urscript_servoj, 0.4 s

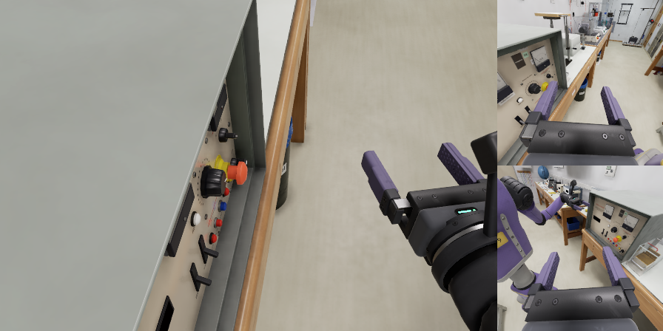R joints 62 35 -31 80 -45 89 -70, 360 -65 1324, -27 95 -12, 94 29 19, 68. L joints -20 33 69 111 113 -74 124, 258 380 1253, 91 -41 -7, -42 -90 -10, 68. Torso joints 545. Camera 101 650 1563, 59 -35 -73, -57 -82 -7
servoj([1.0751, 0.6162, -0.5485, 1.3948, -0.7787, 1.5467, -1.2161]) # right
rq_move(0) # right
servoj([-0.3494, 0.5723, 1.2118, 1.9409, 1.9689, -1.2967, 2.1705]) # left
rq_move(0) # left
set_torso([0.545])

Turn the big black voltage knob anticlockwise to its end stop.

servoj([1.0774, 0.6111, -0.5396, 1.3934, -0.7849, 1.5521, -1.2075]) # right
servoj([-0.3535, 0.5762, 1.2167, 1.9444, 1.9731, -1.2945, 2.1771]) # left
set_torso([0.537])
